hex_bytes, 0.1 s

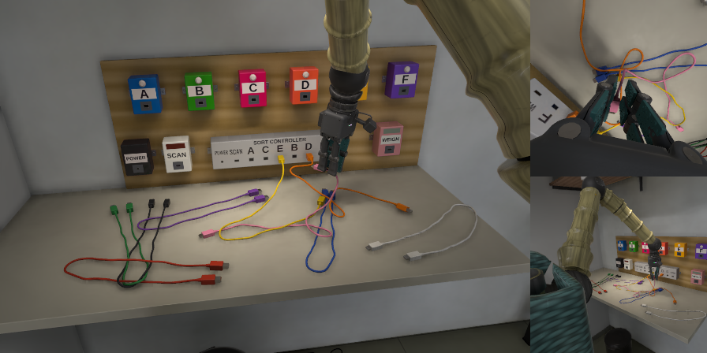R 155 405 881, -11 99 8, -63 -1 -78, 16. Base. Camera 527, -1 44 90, 100 3 0

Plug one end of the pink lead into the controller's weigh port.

7CD7217E28448009DCFFF800800800
